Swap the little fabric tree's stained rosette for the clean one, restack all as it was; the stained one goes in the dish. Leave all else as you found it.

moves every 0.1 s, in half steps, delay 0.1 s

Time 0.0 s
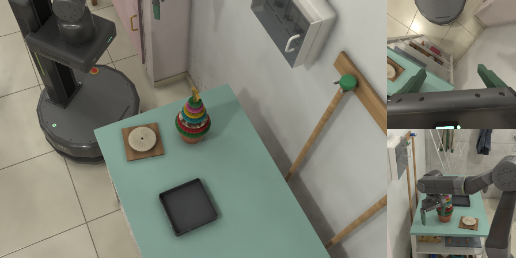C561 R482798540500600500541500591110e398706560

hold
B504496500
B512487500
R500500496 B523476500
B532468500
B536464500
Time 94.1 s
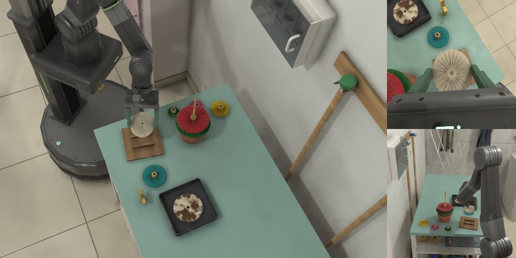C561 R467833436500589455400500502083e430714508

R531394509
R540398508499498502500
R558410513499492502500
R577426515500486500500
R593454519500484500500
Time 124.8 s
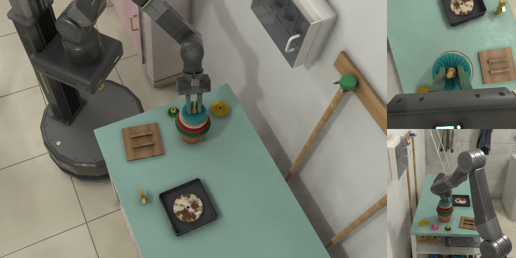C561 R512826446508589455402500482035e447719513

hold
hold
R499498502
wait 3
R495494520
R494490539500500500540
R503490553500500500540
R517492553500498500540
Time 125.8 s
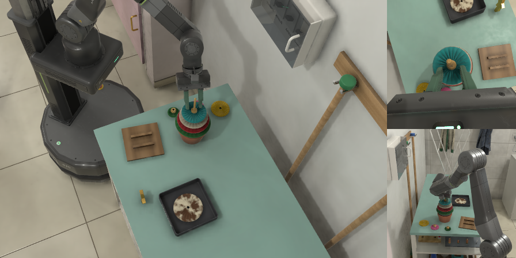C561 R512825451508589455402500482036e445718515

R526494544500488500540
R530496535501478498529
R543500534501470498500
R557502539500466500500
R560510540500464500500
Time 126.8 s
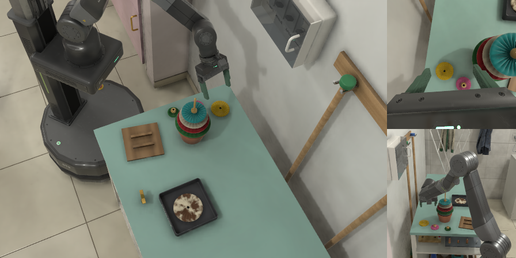C561 R534831471528589464422500438090e452720521

R523556516
R525580517
R520596514
R511596510
R504578506
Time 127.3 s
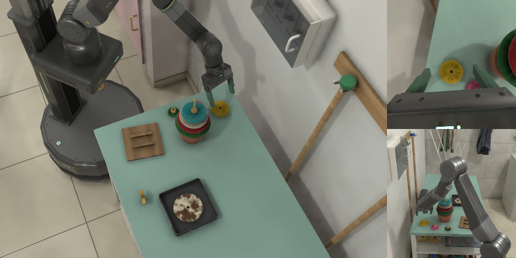C561 R540851475529589465424499435090e466730520

R501554503
R499526502
hold
R497498501
hold
hold
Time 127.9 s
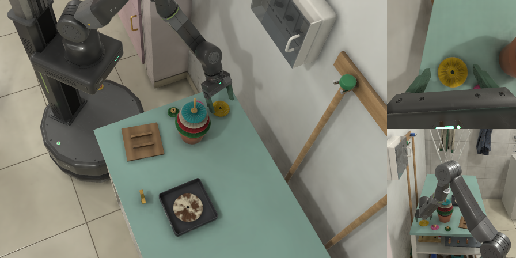C561 R541861476529589465424500435090e473736518

hold
R498498499
R499498497
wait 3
R497512501
R497524501
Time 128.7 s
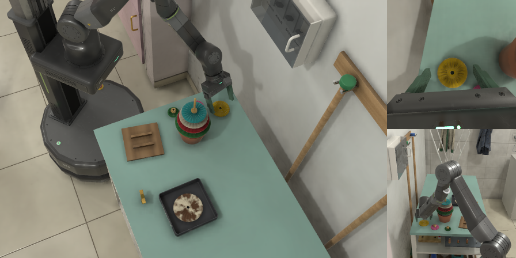C561 R541861476529589465424500435090e473736518

R496528498
R498522499501500498500
R498514499
R498506499
hold
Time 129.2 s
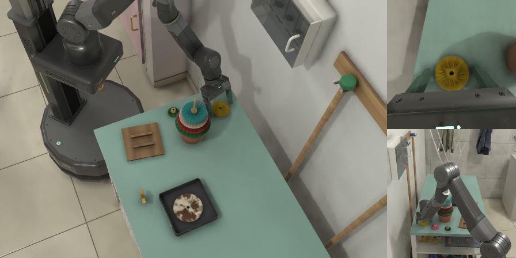C561 R541868475530589465424500436090e476740516

hold
R497500501500500500470
hold
hold
R500498500
hold
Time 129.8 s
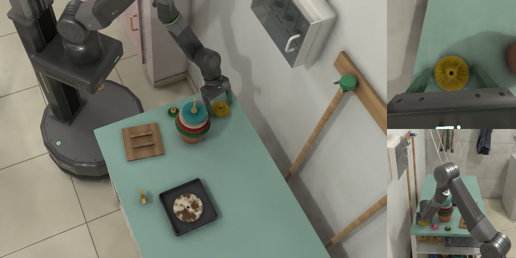C561 R541868475529589465424500435086e476740516

hold
hold
hold
hold
hold
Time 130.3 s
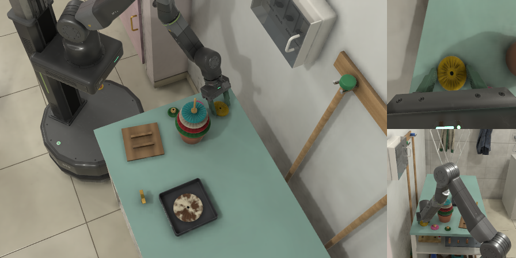C561 R541868475529589465424500435061e477740516

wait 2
R498476499500504500500
R496450498500508500500
R494422499500512500500
R494402499500516500500
R493390497500518500500
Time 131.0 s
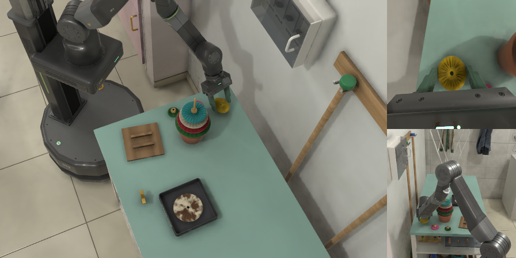C561 R541858475528589464420500440061e472735519

R490388493499518502500
R489388490499518502500
R487390489500518500500
R481390484500518500500
R476392477500518500500
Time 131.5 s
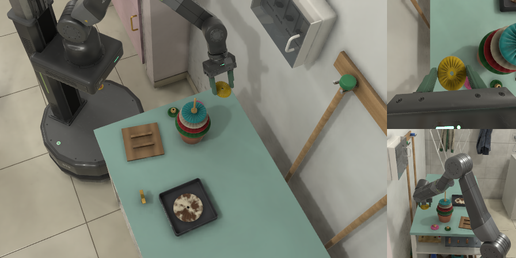C561 R538829473521589460411500454061e456723523

R468398469500518500500
R459408460500518500500
R445432444499518502500
R432460434499518502500
R425484426500518500500
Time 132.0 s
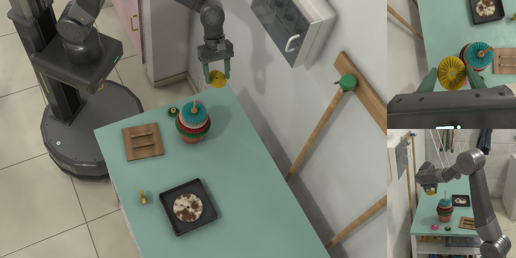C561 R529804463514589457405500469061e443716523

R425498426498516499500
R438506439498512499500
R457510459500510500500
R477508482
R493502497
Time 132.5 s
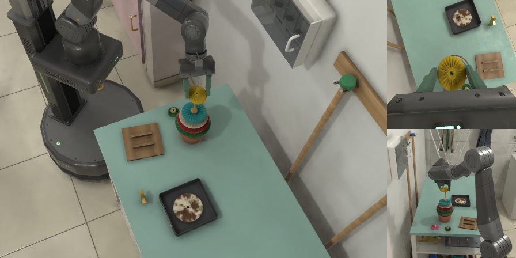C561 R513803446509589456402501482061e437714518

hold
hold
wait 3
R498500504
hold
R499498502
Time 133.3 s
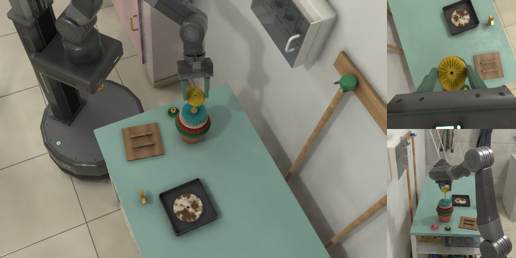C561 R512804446508589456402500482061e437714517

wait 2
R497508501
R497520501
R497530501
R497536501
R497552501
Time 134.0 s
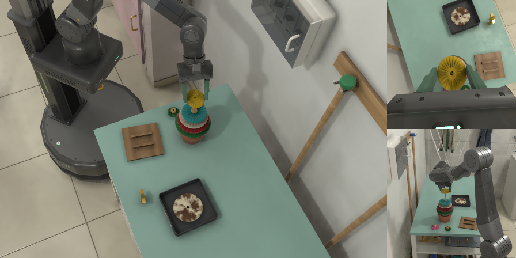C561 R512808445508589456402500482061e439714517

R499564502
R499558502
R497540501
R497522501
R497508501500500500529
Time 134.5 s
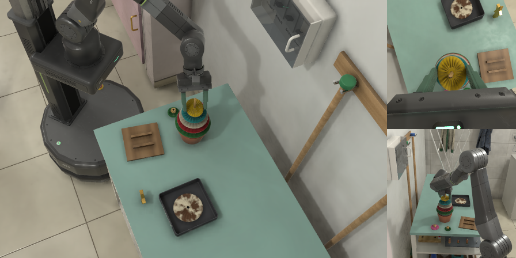C561 R512822445508589456402500482061e445718514

hold
hold
hold
hold
hold
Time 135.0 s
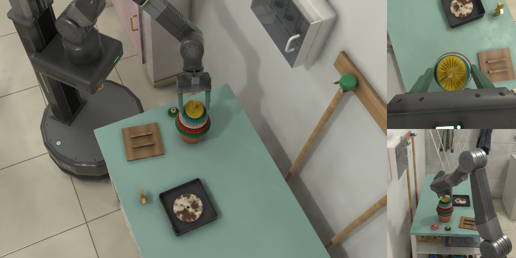C561 R512823445508589456402500482089e445718514

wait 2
R496496518
R493492541
R498488568
R505492587
R513500588
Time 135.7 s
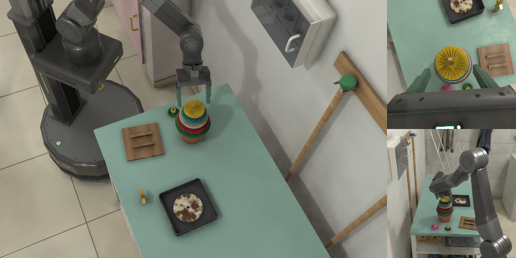C561 R511822453508589456402500482090e443716518

R518516582500500500460
R519546567500498500460
R515574552500498500460
R510592534
R506596521500500500460
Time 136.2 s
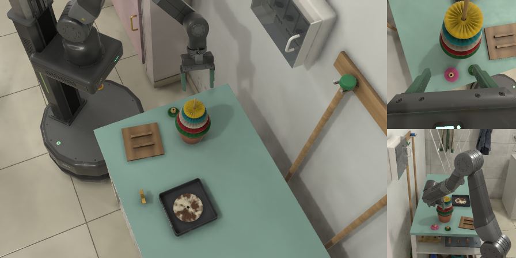C561 R515831473508589455402500482084e447717525

R503596512500500500474
R500592509
R498574504
R496550503
R497524501
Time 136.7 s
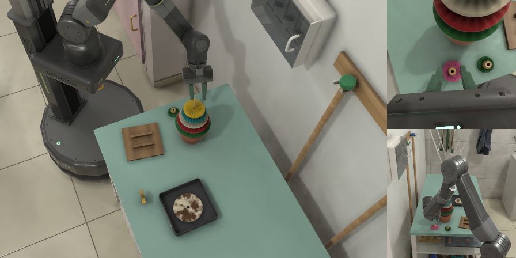C561 R517855477508589455402499482036e464728522

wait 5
R498498499
hold
R498498499
hold
hold
R498512499
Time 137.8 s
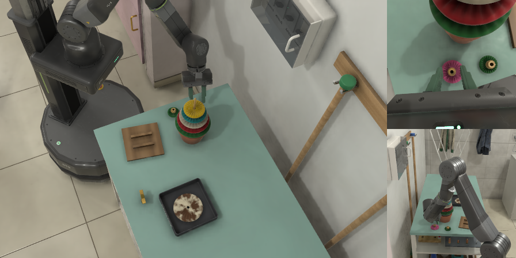C561 R517858477508589455402500482036e466730522

R498526499
R497530501
R497524501
R497516501
R498508499
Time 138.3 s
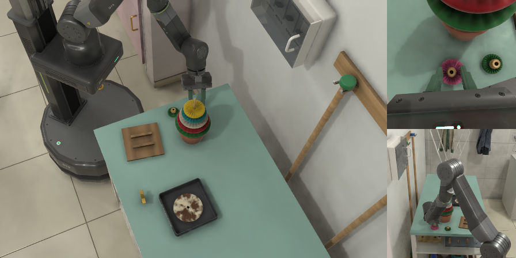C561 R517864477508589455402500482036e470733520

hold
hold
R500498500502500501481
hold
hold
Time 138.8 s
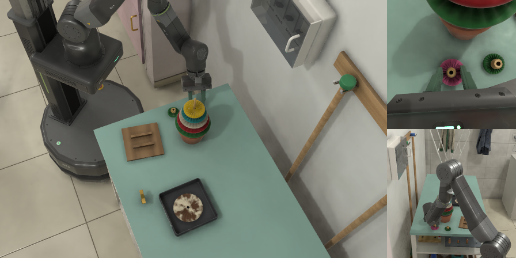C561 R517865477508589455402500482036e471734520

hold
hold
hold
R497480501498500499497
R497456501
R498428499
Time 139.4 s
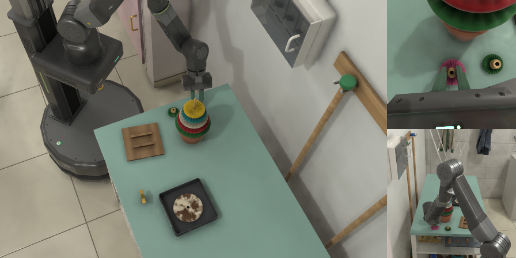C561 R517863477508589455402500482020e470733520

R499410497
R497398496
R495396496
R496396494
R498396490
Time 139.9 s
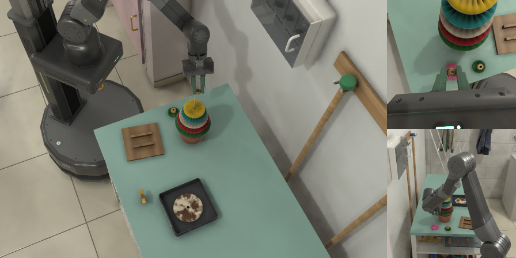C561 R516838476508589455402500482020e454721524

R496396485
R494398479
R493400472
R492406463
R490426448
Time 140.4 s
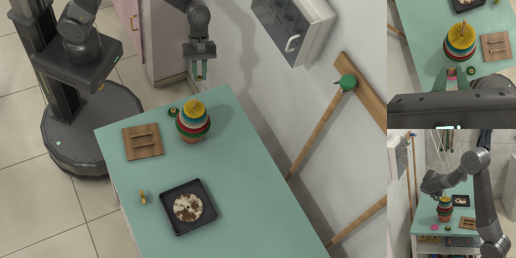C561 R516810470508589455402500482020e438713526

R488450434
R486476420
R485496413500502500500
R487508427
R490510451
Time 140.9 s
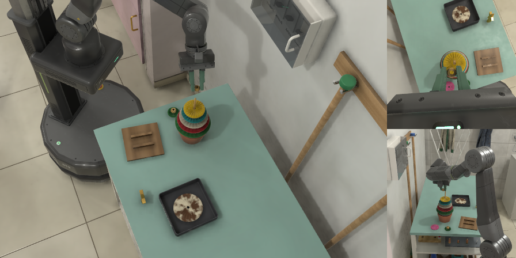C561 R513802450508589456402500482020e435713520

R493506477
hold
hold
hold
hold
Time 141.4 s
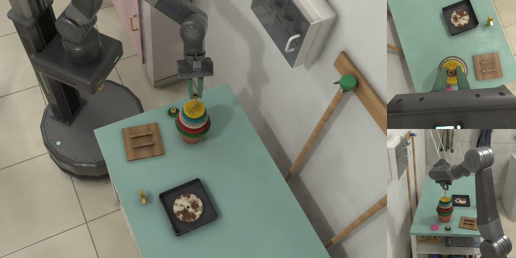C561 R512803446508589455402500482020e437714518

hold
R498500504
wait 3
R496508503
R496518503
R499526502
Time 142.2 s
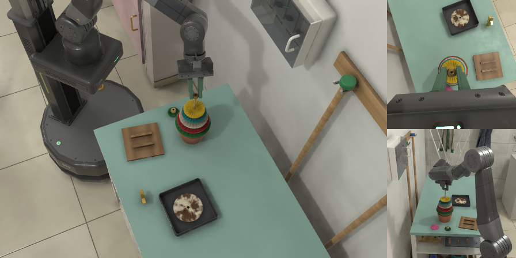C561 R512804446508589455402500483020e437714518

R499530502
R497544501
R497556501
R497552501
R497536501
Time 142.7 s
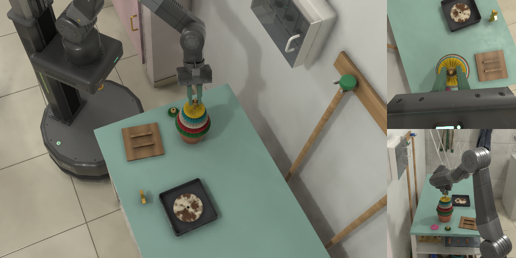C561 R512815446508589455402500483019e441716516

R497518501
R497508501500500500517
hold
hold
hold
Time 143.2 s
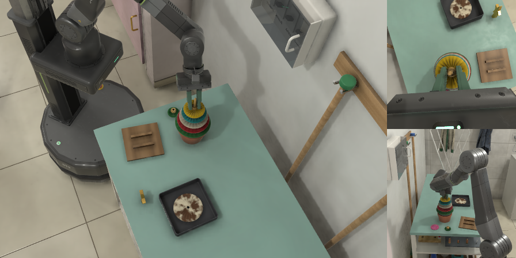C561 R512820446508589455402500483019e444717515

hold
R499498502
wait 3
R494494522
R493490546501500498540
R500488573
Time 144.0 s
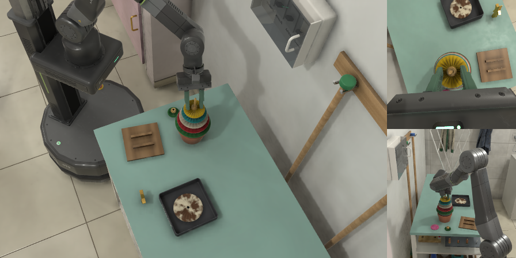C561 R512820447507589455402500483036e443717515

R507492590
R514508589
R519528576500498500500
R517560557
R513586542
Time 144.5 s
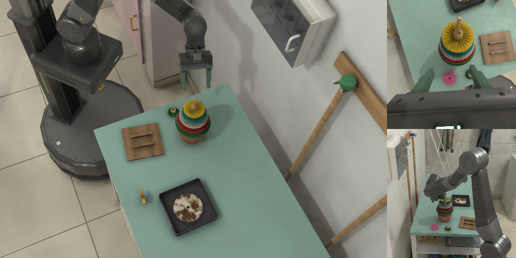C561 R514822469508589455402500482076e442715524

R508602529
R505606518
R501604512
R499600506
R498580504
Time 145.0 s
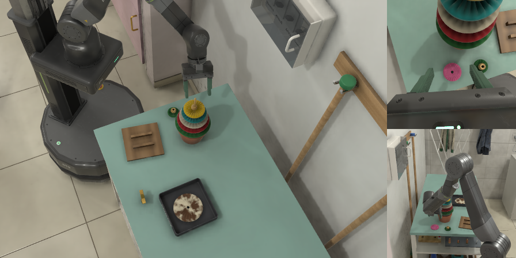C561 R516848476508589455402500482076e459724523

R499556502
R497526501
hold
R497498501
hold
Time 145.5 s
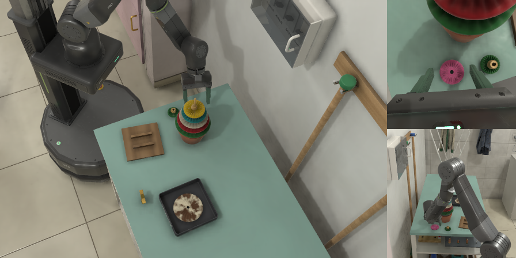C561 R516861476508589455402500482076e468731521

R500500500
R498510499
R498522499500502500500
R498528499
R498524499
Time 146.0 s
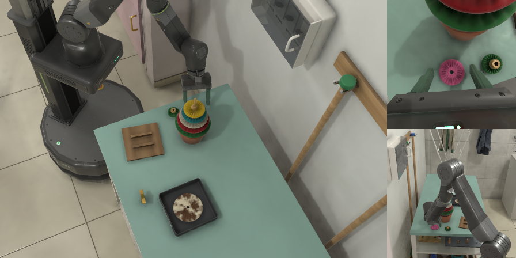C561 R516865476508589455402500482076e470733520

R497514501
R497506501
hold
hold
R500500500500500500473
hold
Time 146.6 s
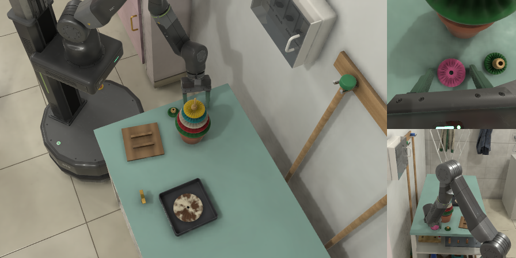C561 R516868476508589455402500482076e472735519

hold
R497498501
hold
hold
hold
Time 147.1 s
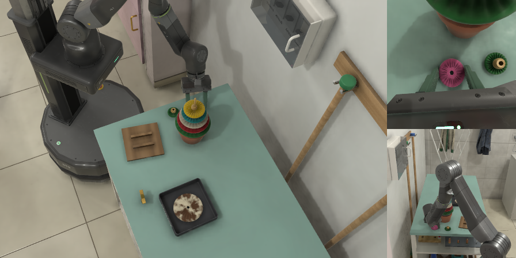C561 R516868476508589455402500483053e472735519

hold
hold
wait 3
R498478499
R498454499
R498428499
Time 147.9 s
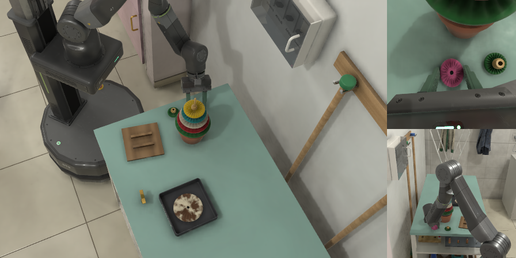C561 R516866476508589455402500483050e471734519

R498408499
R497396496
R498394495
R496394494
R495394491
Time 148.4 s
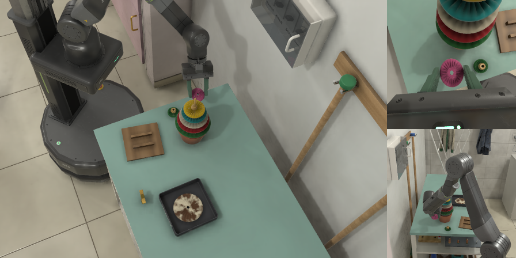C561 R516842476508589456402500482050e455722524

R495394487
R496394480
R495398473
R492404465
R489422450
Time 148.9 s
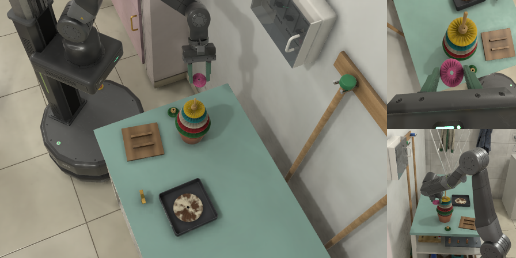C561 R516814471508589456402500482050e438713526

R487444436
R486472420
R485494413
R487508427
R490512451
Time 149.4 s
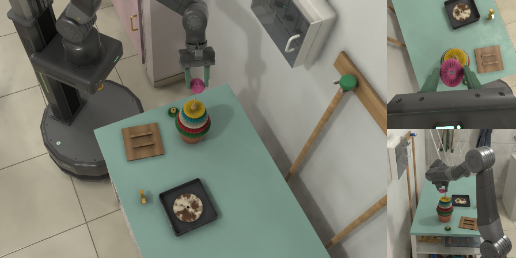C561 R513802453508589456402500482050e435713521

R493508477
hold
hold
hold
hold
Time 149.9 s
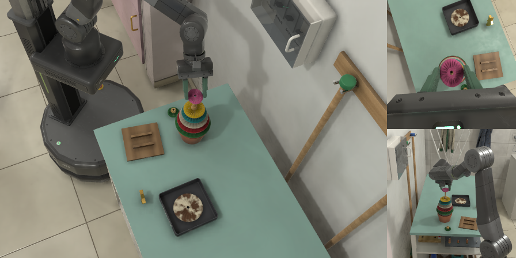C561 R512803446508589456402500482050e437714518

R499506502
R499516502
R497522501
R497526501
R497536501
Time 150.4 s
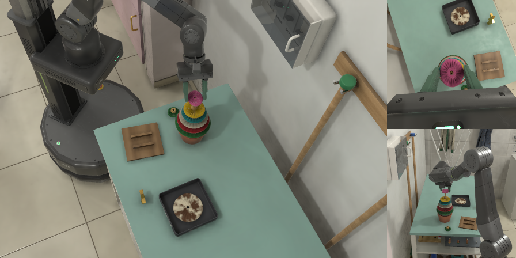C561 R512807446508589455402500482050e438714517

R497544501
R497538501
R499526502
R497514501
R497506501500498500526
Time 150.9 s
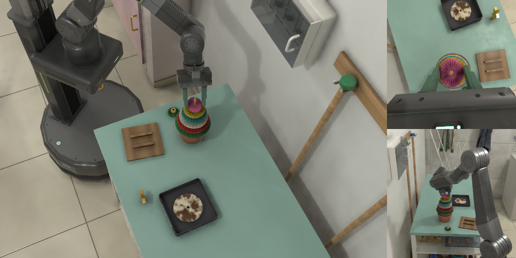C561 R512817446508589455402500483050e442716515

hold
hold
hold
hold
hold
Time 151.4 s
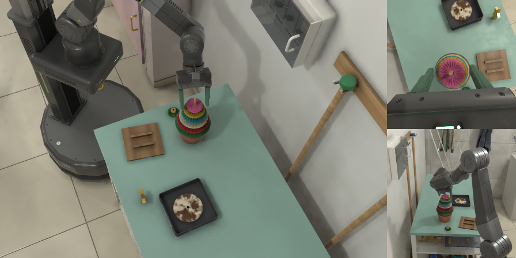C561 R512817446508589456402500482076e442716515

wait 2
R495494520
R488490543
R469488567498498499500
R453494579500494500500
R443508572500492500500
R443530557500492500460
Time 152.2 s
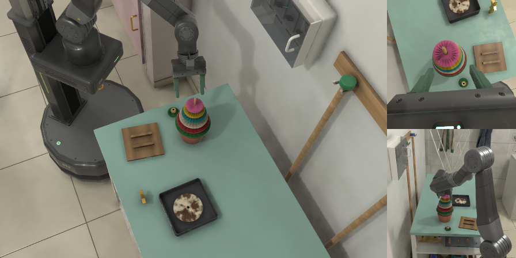C561 R506816458509589455402500480076e434712522

R454562540500492500500
R466588528502494501500
R478602518
R486606511
R492606507
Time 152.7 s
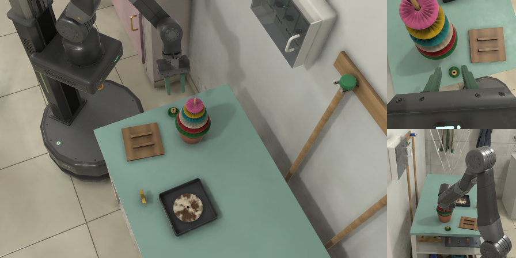C561 R495833469511589456403500474036e436713523

R495602506
R496582505
R496556503
R497526501
hold
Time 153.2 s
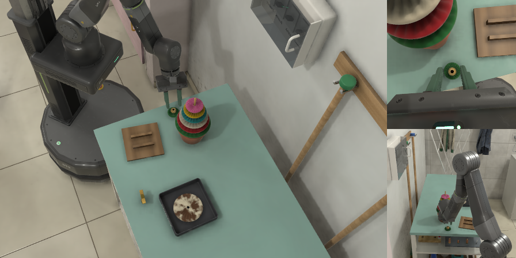C561 R494857470511589456403499474036e454723513

R499498502
hold
R500502500
R498512499
R497524501
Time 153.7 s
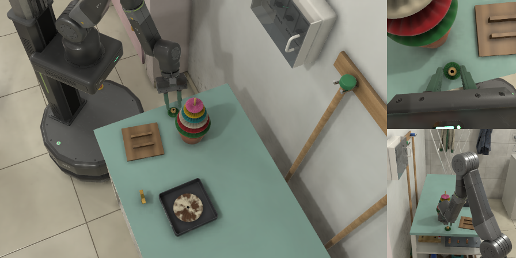C561 R494859470512589456403500474036e455724512

R497528501
R500526500
R499516502
R497506501
R497502501
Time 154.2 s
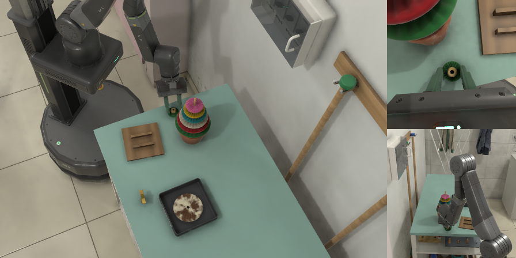C561 R494865470511589456403500474036e459728508

R497500501501500498500
hold
R500498500500500500481
hold
R499500502
